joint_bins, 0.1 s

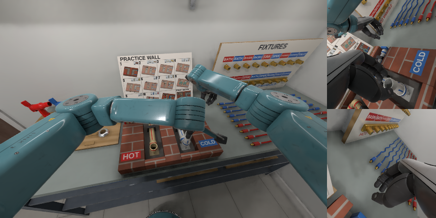R joints 89 15 -84 52 45 -102 107, 646 -251 97, -1 -3 -100, 28 -96 2, 11, tips 16 34 124, 24 60 125, 7 60 125. L joints 87 1 -83 107 45 -95 80, 417 -104 138, 0 1 -100, -94 34 0, 29, tips 16 -24 125, 24 -69 126, 6 -68 126. Torso joints 297. Base. Head 0 43. Camera 155 0 508, 73 0 -68, 0 -100 0

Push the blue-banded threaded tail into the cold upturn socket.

128 128 128 128 128 128 128 30 128 128 128 128 128 128 128 128 128 128 128 129 129 129 127 128 103 128 127 128 128 128 128 128 128 128 128 128 128 128 128 128
